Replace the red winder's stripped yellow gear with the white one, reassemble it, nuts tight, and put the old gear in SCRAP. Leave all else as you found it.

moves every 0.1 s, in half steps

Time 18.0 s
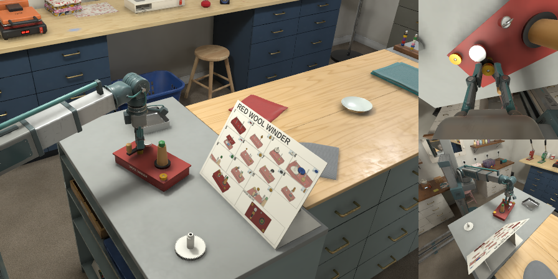C534 R444724576500600500541500409024e426670558

R498500499500346500500
R498500499499346502500
R498500499500346500500
R498500499500346500500
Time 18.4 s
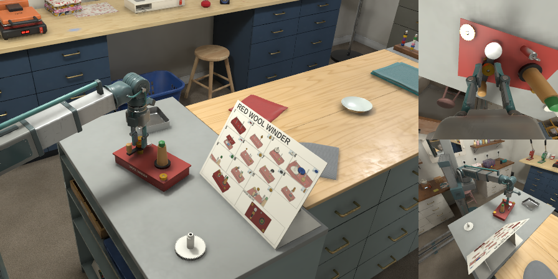C534 R444724576500600500597500474024e426670559

R498500499500346500500
R500500497498346499500
R500500497498346499500
R500500497500346500500
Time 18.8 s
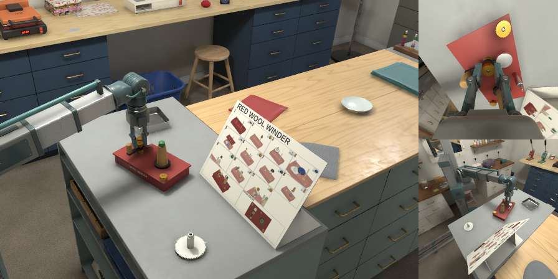C534 R444724576500600500581500559024e426670558

R500500497500348500500
R500500497500348500500
R500500497500346500500
R501500498500354500500
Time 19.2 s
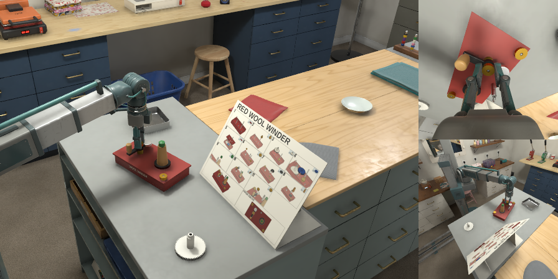C534 R443724576500600500505500600024e426670558

R501500498500396500500
R500500500500444500500
hold
hold
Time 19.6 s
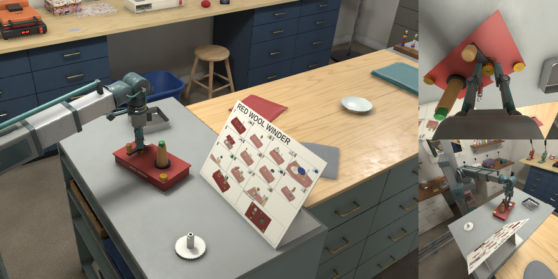C534 R443724576500600500471500596024e426670559

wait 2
R501500498500500500510
R501500498500510500500
R500500500500550500500
R500500500500596500500
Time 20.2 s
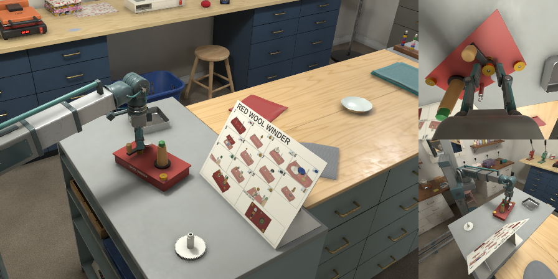C534 R444724576500600500478500598035e426670558

R500500500500632500500
R500500500500646500500
R500500500500652500500
R500500500500654500500
